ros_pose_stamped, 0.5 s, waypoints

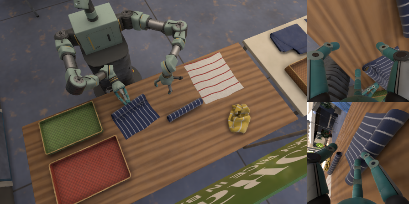R 499 -4 71, 90 13 -42, -41 -7 -91, 49, tips 0 -63 146, 12 12 155, -15 8 155. L 523 281 120, 0 0 -100, 100 4 0, 100, tips 0 58 147, 50 -29 146, -50 -29 147. Base. Camera 993 -27 1203, -34 16 -93, 41 91 1
right_pose: {position: {x: 0.4991, y: -0.0041, z: 0.0710}, orientation: {x: -0.638, y: 0.550, z: -0.354, w: 0.406}}
right_gripper: {position: 0.0489}
right_thumb: {thumb_x: 0.0000, thumb_y: -0.0630, thumb_z: 0.1463}
right_index: {index_x: 0.0123, index_y: 0.0122, index_z: 0.1552}
right_middle: {middle_x: -0.0152, middle_y: 0.0079, middle_z: 0.1554}
left_pose: {position: {x: 0.5232, y: 0.2807, z: 0.1197}, orientation: {x: 0.694, y: 0.720, z: 0.000, w: 0.001}}
left_gripper: {position: 0.0999}
left_thumb: {thumb_x: 0.0000, thumb_y: 0.0579, thumb_z: 0.1468}
left_index: {index_x: 0.0502, index_y: -0.0288, index_z: 0.1464}
left_middle: {middle_x: -0.0501, middle_y: -0.0292, middle_z: 0.1468}
base: {forward: 0.0000, left: 0.0000, turn_left: 0.000}

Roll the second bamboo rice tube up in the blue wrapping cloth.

right_pose: {position: {x: 0.5096, y: -0.0057, z: 0.0728}, orientation: {x: -0.653, y: 0.533, z: -0.343, w: 0.415}}
right_gripper: {position: 0.0492}
right_thumb: {thumb_x: 0.0000, thumb_y: -0.0632, thumb_z: 0.1463}
right_index: {index_x: 0.0127, index_y: 0.0117, index_z: 0.1552}
right_middle: {middle_x: -0.0155, middle_y: 0.0076, middle_z: 0.1551}
left_pose: {position: {x: 0.5232, y: 0.2807, z: 0.1196}, orientation: {x: 0.694, y: 0.720, z: 0.000, w: 0.001}}
left_gripper: {position: 0.1004}
left_thumb: {thumb_x: 0.0000, thumb_y: 0.0581, thumb_z: 0.1468}
left_index: {index_x: 0.0504, index_y: -0.0287, index_z: 0.1468}
left_middle: {middle_x: -0.0506, middle_y: -0.0295, middle_z: 0.1467}
base: {forward: -0.0002, left: 0.0000, turn_left: 0.000}
